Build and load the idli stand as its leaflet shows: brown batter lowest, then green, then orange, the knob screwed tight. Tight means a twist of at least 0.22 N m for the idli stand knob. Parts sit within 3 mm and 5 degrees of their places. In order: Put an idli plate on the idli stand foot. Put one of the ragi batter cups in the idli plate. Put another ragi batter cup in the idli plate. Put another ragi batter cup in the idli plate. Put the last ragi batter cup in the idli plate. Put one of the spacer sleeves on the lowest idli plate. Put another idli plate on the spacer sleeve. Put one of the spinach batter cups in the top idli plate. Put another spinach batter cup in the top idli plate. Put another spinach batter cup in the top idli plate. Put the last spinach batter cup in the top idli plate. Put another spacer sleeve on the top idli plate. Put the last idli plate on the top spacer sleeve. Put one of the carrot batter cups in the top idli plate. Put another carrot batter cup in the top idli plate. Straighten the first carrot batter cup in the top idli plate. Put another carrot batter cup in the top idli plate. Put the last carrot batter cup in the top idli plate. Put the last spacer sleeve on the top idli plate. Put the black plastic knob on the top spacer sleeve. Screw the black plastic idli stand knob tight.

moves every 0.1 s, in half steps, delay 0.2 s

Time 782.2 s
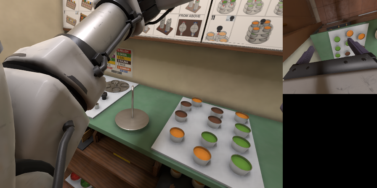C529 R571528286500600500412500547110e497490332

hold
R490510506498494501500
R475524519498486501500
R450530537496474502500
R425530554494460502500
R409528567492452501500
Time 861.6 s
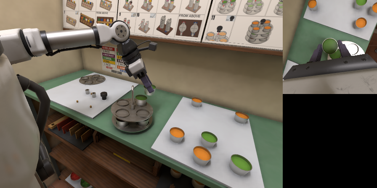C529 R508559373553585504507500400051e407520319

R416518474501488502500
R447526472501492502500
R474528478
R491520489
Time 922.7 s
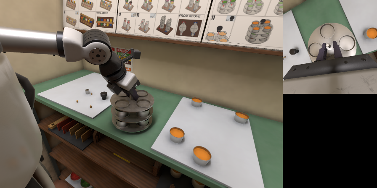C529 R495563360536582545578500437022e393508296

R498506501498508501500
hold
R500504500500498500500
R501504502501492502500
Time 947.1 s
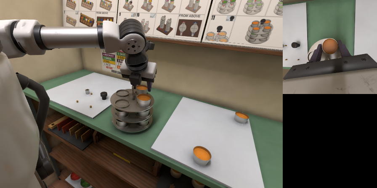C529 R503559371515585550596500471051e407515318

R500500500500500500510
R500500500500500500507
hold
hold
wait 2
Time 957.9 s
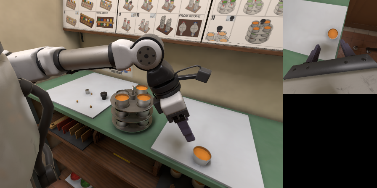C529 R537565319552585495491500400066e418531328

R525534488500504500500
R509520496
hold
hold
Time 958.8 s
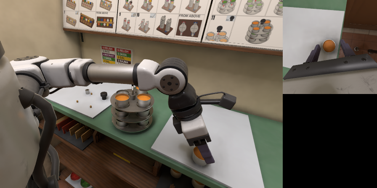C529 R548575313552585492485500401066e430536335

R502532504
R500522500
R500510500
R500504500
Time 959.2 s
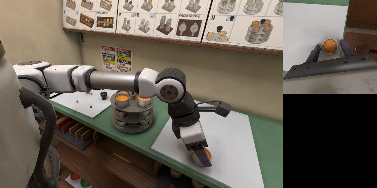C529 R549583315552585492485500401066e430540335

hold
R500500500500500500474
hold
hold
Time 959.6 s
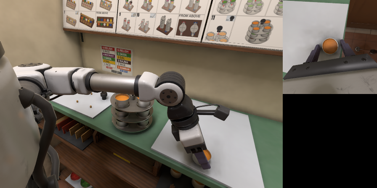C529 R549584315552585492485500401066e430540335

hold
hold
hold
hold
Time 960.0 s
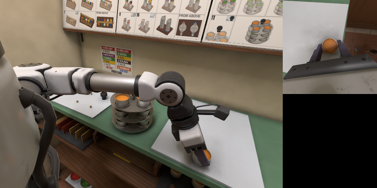C529 R549584315552585492485500401051e430540335

hold
R496478502
R489456505
R468446511500498500500
R444444521500494500500
R424444531500492500500
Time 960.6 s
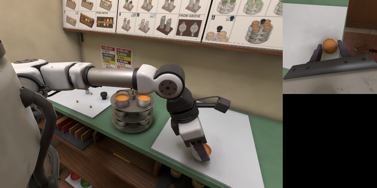C529 R547577316552585493485500401051e429537335

R415444535500492500500
R411446536500490500500
R410450539498490501500
R409452541498488501500
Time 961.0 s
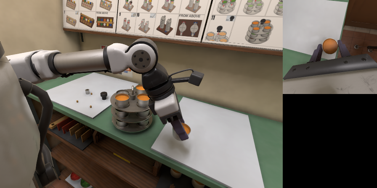C529 R527563323553585497492501400051e408532320

R408454544500488500500
R407458549500488500500
R411462556500488500500
R415468567500488500500
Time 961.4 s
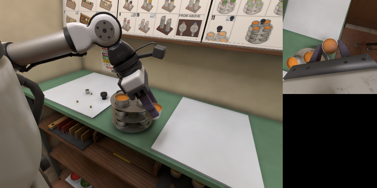C529 R510554331553585500500500400051e398532308

R421476576500488500500
R429486585500488500500
R441498593501488502500
R463512595501490502500
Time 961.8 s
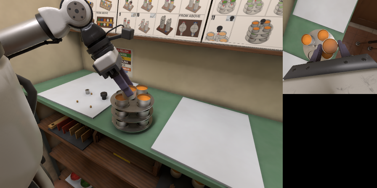C529 R490548348553584505510500400051e391534297

R484524589500490500500
R498532564500492500500
R504532535
R503522514
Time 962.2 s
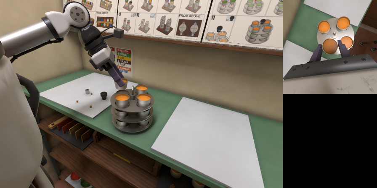C529 R484551365553585508516499401051e393534301

hold
hold
R501500502
hold
hold
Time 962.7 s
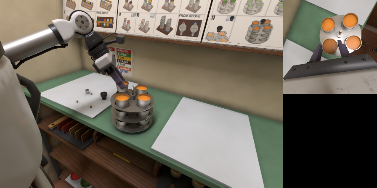C529 R485555368552585509517500401051e394536303

hold
R503512497
R505524496
R503522497
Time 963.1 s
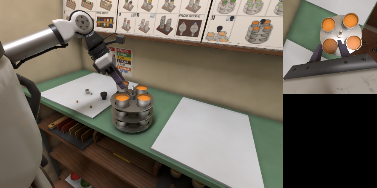C529 R485555368552585509517500401051e394536303

R499510498
hold
hold
hold
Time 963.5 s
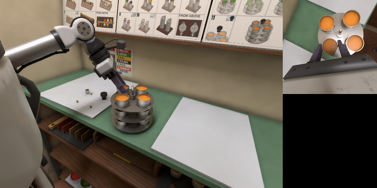C529 R485559367552585509517500401051e394538302

R500502500500500500510
R500502500500500500507
R500500500
hold
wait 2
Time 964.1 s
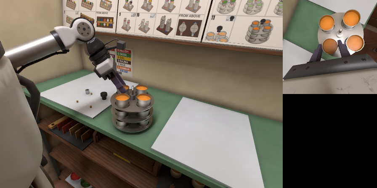C529 R485559367552585509517500401058e394538302

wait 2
R499480503
R493462505
R475470519
R454490536
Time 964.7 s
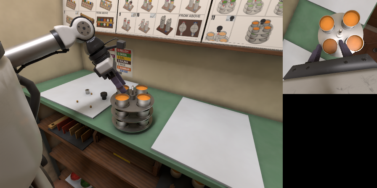C529 R485556368552585509517500401058e394536303

R433508553500498500500
R422520562500498500479
R416528564
R417532566
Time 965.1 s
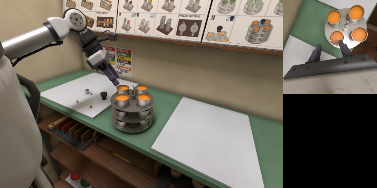C529 R476554375552585509517500402058e394536302

R417536566501498502500
R417536566
R416538564
R420540563500498500500
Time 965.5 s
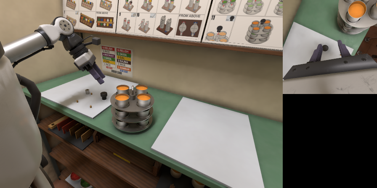C529 R455562390552585509518500402037e396539305

R424542561
R430546557501498502500
R449544540
R472538522
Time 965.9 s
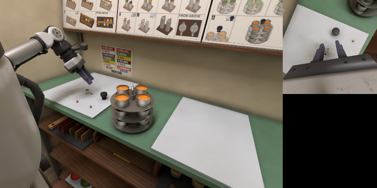C529 R438571404553585509519499402037e401540311

R489522511
hold
hold
R500500500
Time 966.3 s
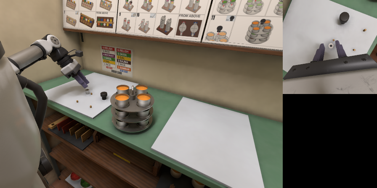C529 R432577408552585510519500402037e403541313

hold
hold
R504516498500500500496
R506532498
R504538498
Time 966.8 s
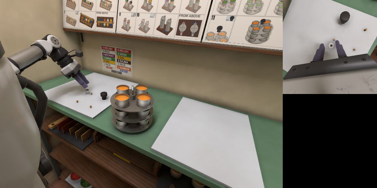C529 R432578408552585510519500402037e403541313

R500534500
R500522500
R500510500
R500504500
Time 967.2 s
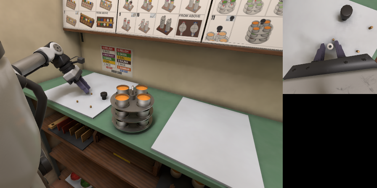C529 R433585408552585510519500402033e403545312

hold
hold
R500498500500500500477
hold
hold
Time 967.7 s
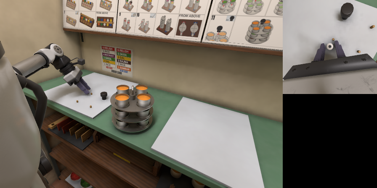C529 R433586408552585510519500402033e403545312

hold
hold
hold
hold
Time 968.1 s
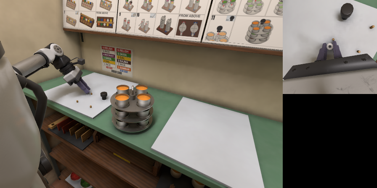C529 R433586408552585510519500402019e403545312

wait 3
R500476500
R505452496500498500500
R523442482500492500500
R544444465500486500500
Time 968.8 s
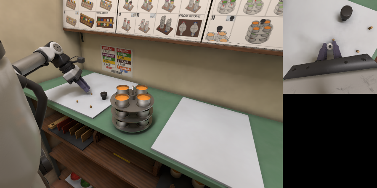C529 R433581408551585511520500402019e402543312

R562446451500480500500
R574446442499476498500
R580448437499474498500
R584450436499474498500
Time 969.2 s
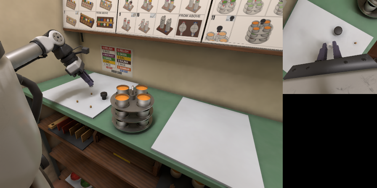C529 R444570400549585517532501405019e397541305

R584452436499474498500
R584452436499474498500
R584454436499472498500e490472487
R583456434500472500500e497464497
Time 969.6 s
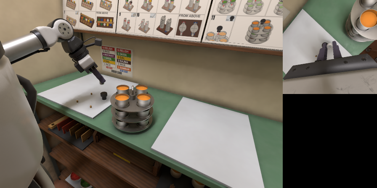C529 R464558384545585528552500415019e391536296

R583458434500474500500
R584458436499474498500
R580466437499474498500
R572474445499476498500
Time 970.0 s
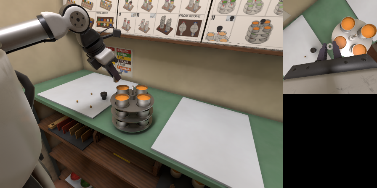C529 R480550372539585536567501426019e391529296

R552492459500482500500
R531508476500490500500
R515510489
hold
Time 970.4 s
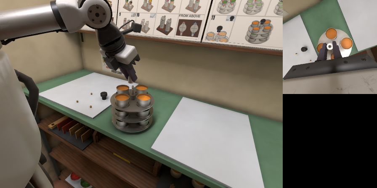C529 R494546361532585542578501438019e394517302

hold
R500500500
hold
hold
R500500500500498500500
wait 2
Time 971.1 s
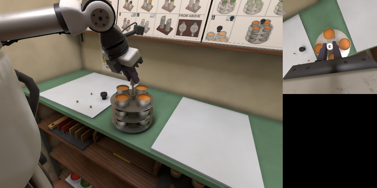C529 R495547360533585542578501438019e395517302

hold
R500504500
R500510500
R500510500
R500508500
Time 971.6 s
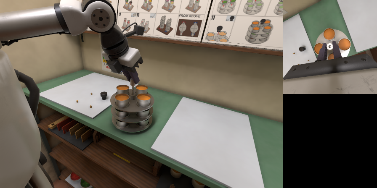C529 R495547360532585542579501439019e395517302

R500508500
R500510500
R500510500
R500510500
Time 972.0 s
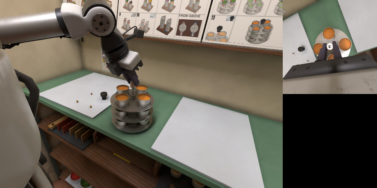C529 R495549360532585542579501439019e395518302

R500510500
R500510500
R500510500
R500510500
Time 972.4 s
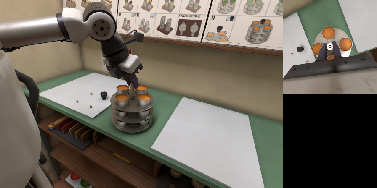C529 R495552360532585542579501439019e394520302

hold
hold
hold
R500512500
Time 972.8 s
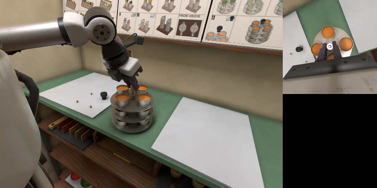C529 R495554360532585542579501439019e394520302

R500522500
R500520500
R498512501
hold
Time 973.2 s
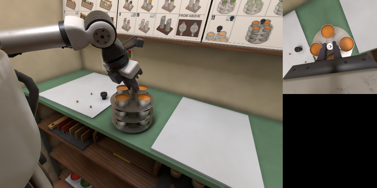C529 R495556360532585542579501439019e394522302

R500506500
hold
hold
R500500500500500500500
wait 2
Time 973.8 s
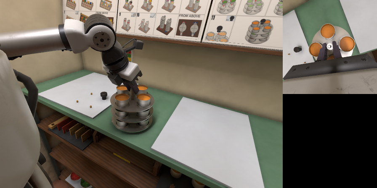C529 R495557360532585542579501439019e394522302

hold
R500500500500500500510
hold
hold
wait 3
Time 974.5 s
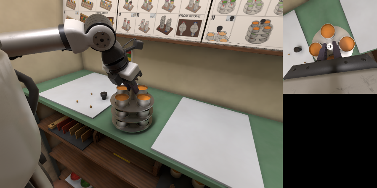C529 R495557360533585542579500439029e394522302

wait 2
R491486489
R481470480498500501500
R469466487495502504500
R460472503492502507500
